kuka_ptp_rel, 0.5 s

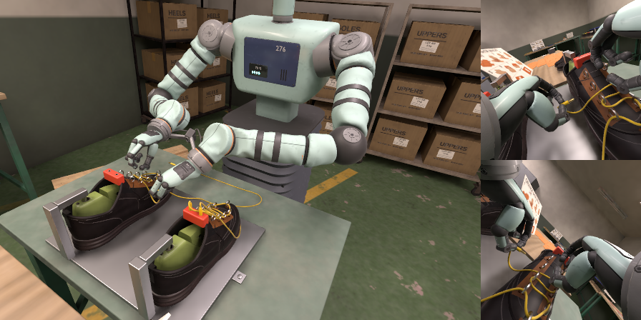R joints 32 36 -41 112 0 -65 81, 564 -118 124, 61 10 -78, 78 9 62, 5, tips 15 26 90, 15 52 91, 6 36 62. L joints 59 27 -63 91 29 -62 112, 573 -42 85, 20 -49 -85, -98 -6 -20, 0, tips 14 -32 89, 16 -44 91, 5 -37 53. Torso joints 243. Base. Camera 927 361 491, -76 -41 -50, -50 86 6

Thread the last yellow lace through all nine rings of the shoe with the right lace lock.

R: PTP_REL {A1 0.55, A2 -0.13, A3 -0.99, A4 -0.46, A5 -0.44, A6 -0.68, A7 1.14}
L: PTP_REL {A1 1.57, A2 -4.48, A3 0.28, A4 -2.88, A5 0.03, A6 -2.24, A7 0.61}
L: GRIP(0.3)
